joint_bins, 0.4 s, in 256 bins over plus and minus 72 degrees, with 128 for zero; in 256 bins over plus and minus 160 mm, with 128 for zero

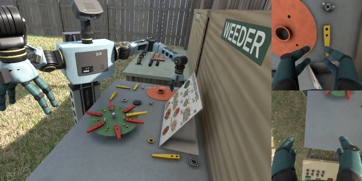R joints 135 43 -122 63 -62 105 144, 524 -356 359, 0 0 -100, 64 77 0, 112, tips 19 -66 131, 19 66 131, -19 66 131, -19 -66 131. L joints 73 104 -84 104 -88 79 31, 333 535 82, 0 -1 -100, 85 52 -1, 33, tips 18 25 130, 19 -25 131, -19 -25 131, -19 25 131. Torso joints 679. Base. Camera 1018 -340 619, -71 53 -46, 58 81 3

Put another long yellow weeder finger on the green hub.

128 128 128 128 128 128 128 255 128 128 128 128 128 128 128 128 128 128 128 128 123 120 125 108 131 121 122 76 128 128 128 128 128 128 128 128 128 128 128 128 128 128 128 128
